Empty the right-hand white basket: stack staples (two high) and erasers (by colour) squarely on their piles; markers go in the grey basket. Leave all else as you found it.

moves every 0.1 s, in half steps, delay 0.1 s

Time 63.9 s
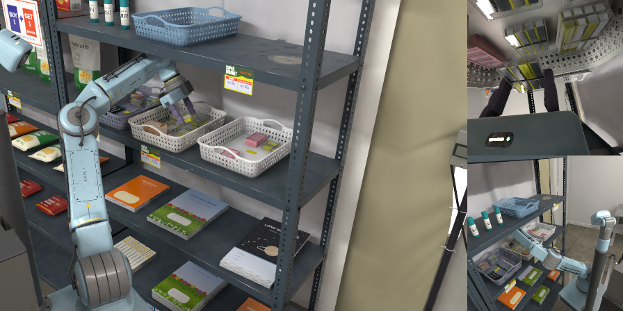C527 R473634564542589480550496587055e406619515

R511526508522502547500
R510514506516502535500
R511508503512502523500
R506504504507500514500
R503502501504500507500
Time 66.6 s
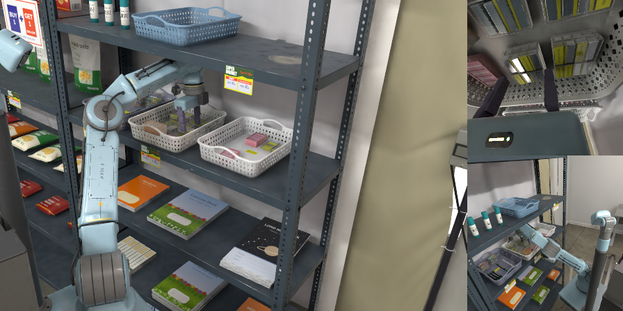C527 R475639566511599490553503585063e417615515

R506486486472504472500
R513474482464508460500
R526460480461514450500
R540448473469518444500
R554444465480518443490e489522517
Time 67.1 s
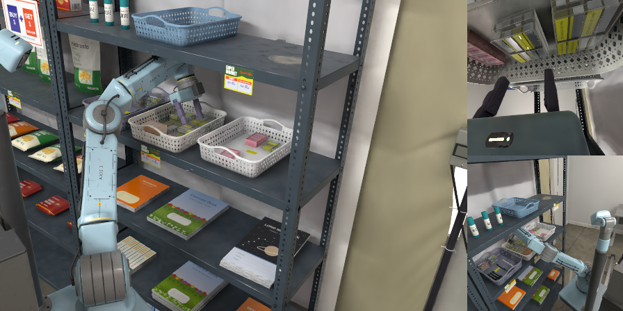C527 R481630561544581460563504577063e415622521

R567446459496518444500
R576452455510518445500
R579464453526518451500
R579478453538516456500
R575490457548516462500
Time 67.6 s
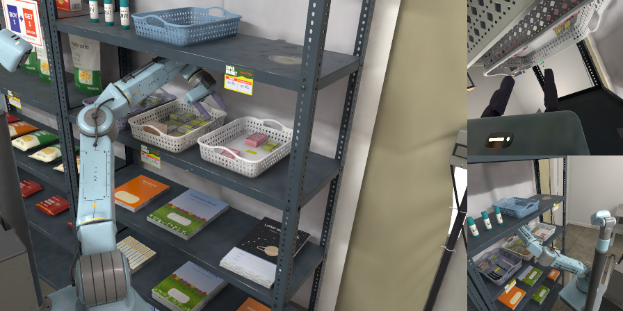C527 R501619549569559459569463563053e410625521

R572500461556518469500
R563512465562518480500
R553522468564520490500
R542530472563524499500e514482488
R533536476561528509500
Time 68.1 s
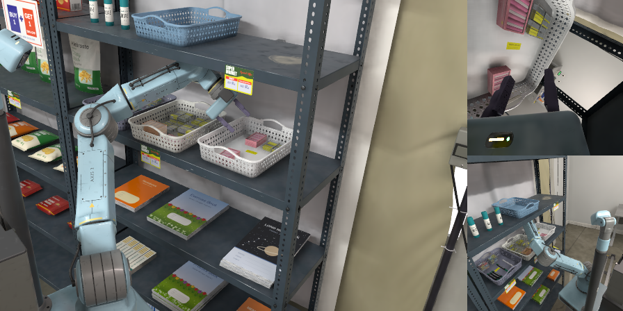C527 R516623540573565478569430517053e411623520

R519542479556532521500
R503546480548536532500
R486548478534536544500
R474546475520534553500
R465538466508532559500
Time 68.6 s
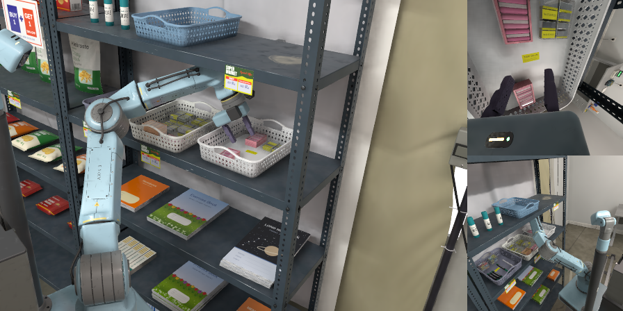C527 R516635534541590487585457468053e422617517

R458528458499528559500
R463518454494522555500
R469512453492516547500
R479508459493510535500
R486504469494506523500
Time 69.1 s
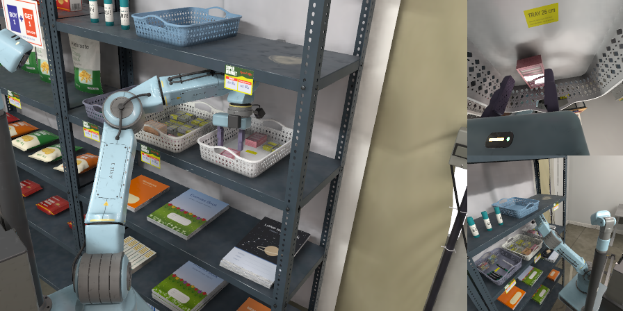C527 R507640522495598480588495452053e434609508

R493502481496504513500
R497502490497502508500
R498502496
hold
hold
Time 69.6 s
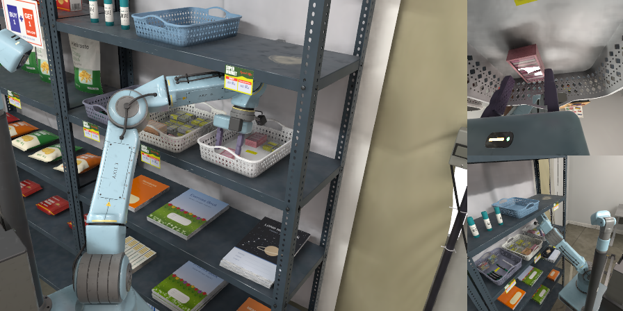C527 R506640520488597478587500451053e436607507

R500500500
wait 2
R500502500
R500506500498498501500
R501510502
R501512502
R500512500
R499512498
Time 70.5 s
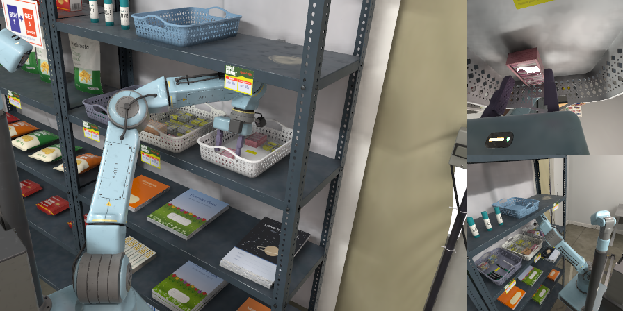C527 R506643520487596477588500452053e436609508

R500510500
R500510500
R500512500
R500510500e497498499
hold
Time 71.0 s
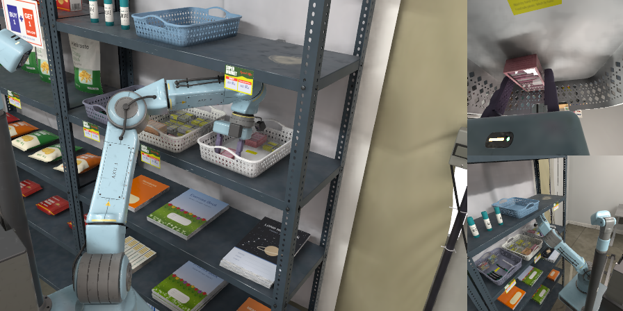C527 R506646520487596477588500452053e435609509

hold
hold
R500500500500500500460
R500500500500500500460
R500500500500500500460
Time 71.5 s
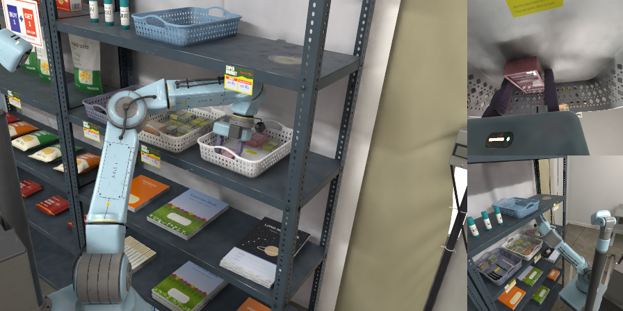C527 R506646520487596477588500452042e435609509

R500500500500500500460
R500500500500500500490
R500500500500500500490
R500500500500500500490
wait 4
R501486502499498498500
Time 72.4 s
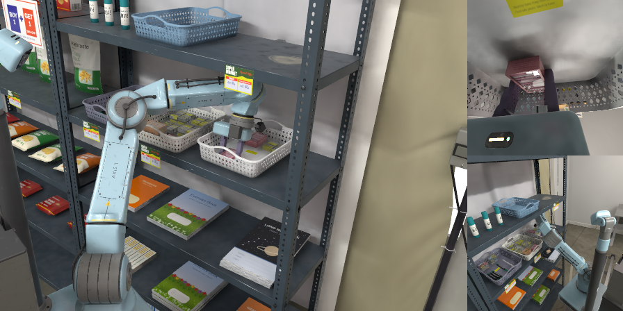C527 R506646520487597477588500452039e435609509

R505472504498496492500
R509464509492490480500
R514464513485480467500
R514462518475472459500
R511456517466466456500
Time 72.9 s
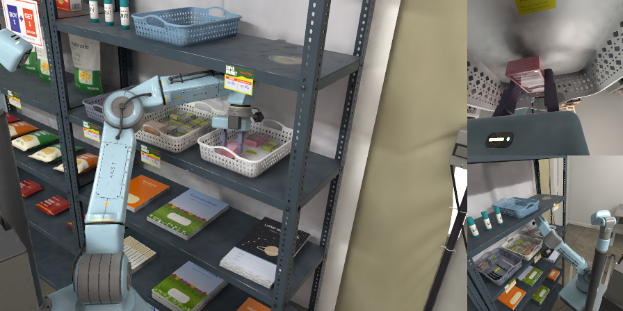C527 R508638522508595469591480462039e429611511

R501452515459462460500
R489446514454462467500
R476442515447464480500
R462442517444468491500
R445446524444472504500
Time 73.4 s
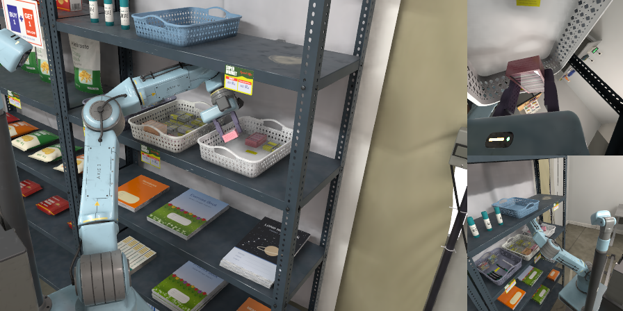C527 R506624526547569445586449510039e414617516

R431456531448476517500
R419476539456480529500e479508502
R408496545465480538500
R406518548480478544500
R410536548493478548500
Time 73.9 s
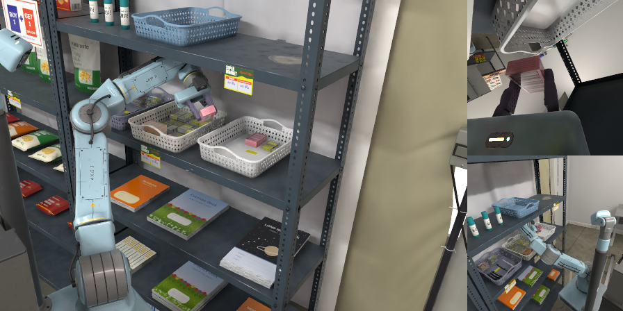C527 R484617536549555432587480546039e406620516

R420548541508474550500
R432560535521472550500e479462455
R444564522533468546500e480446434
R458562515538466543500
R471550506539470536500
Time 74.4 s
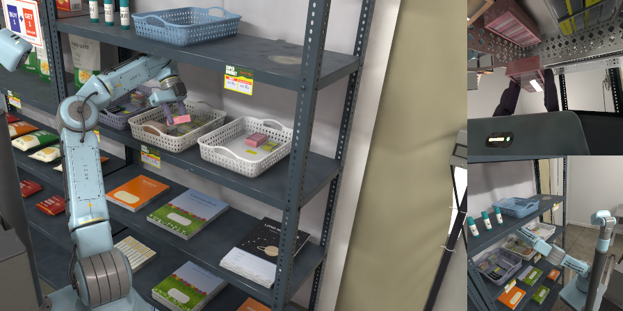C527 R466632545535582455573507568039e400611504

R485534501535476529500
R490520498529482521500
R495510498520488512500
R497504499511492508500
hold
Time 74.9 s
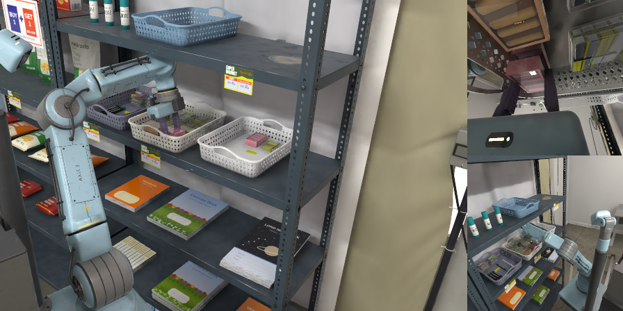C527 R462639545522596483558501581039e399603492

R500500500503498501500
hold
hold
hold
hold
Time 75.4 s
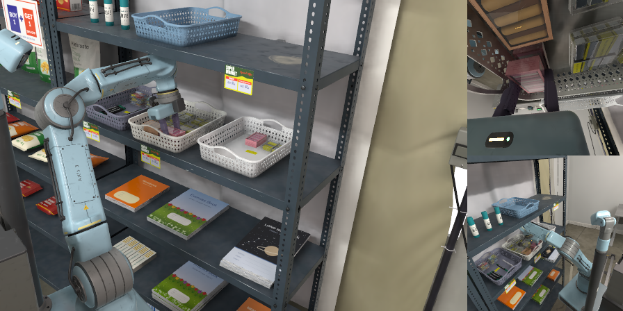C527 R462639545522597485557500582039e399603491

hold
R502504504
R503508505
R504508507
R503508505
R501510502498500501500
R500510500498500501510
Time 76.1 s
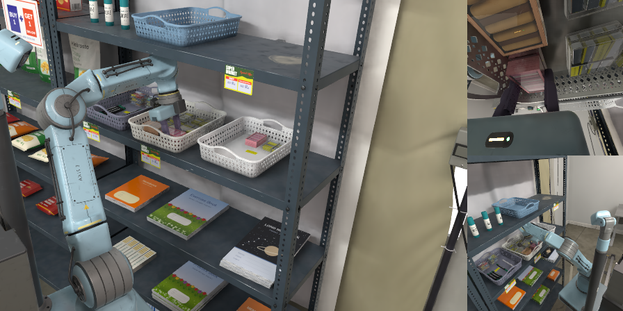C527 R463641546521597485557500582039e399604493

R500504500500500500509
R500504500
hold
hold
hold
R502480504
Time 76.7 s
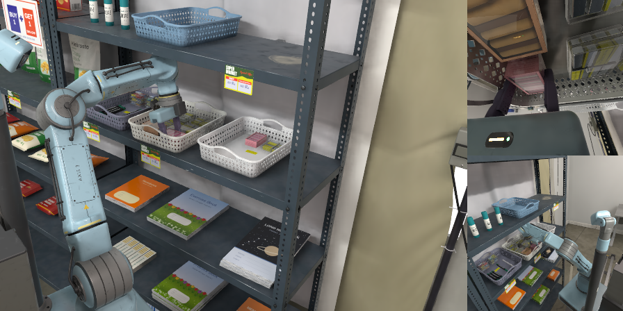C527 R463642546521597485557500582048e399604493

R505464504
R506472504494502496500
R508488503486502491500
R513490503480500483500
R524480499476502474500
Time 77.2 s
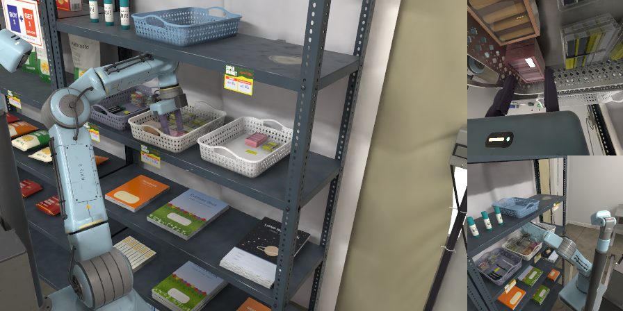C527 R464636547526594478558503582048e401606497

R542468499474506462500
R562458498477510451500e498534544
R579452489489514447500
R592456482502514452521
R599466478515516459500
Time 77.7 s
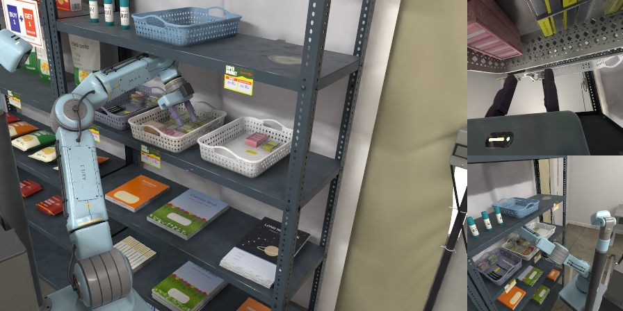C527 R480626546556573460564493576048e401613508

R604476474524518463500
R601490473534518469500
R595500474544520475500e530490501
R582510476552520483500
R572516479555520490500
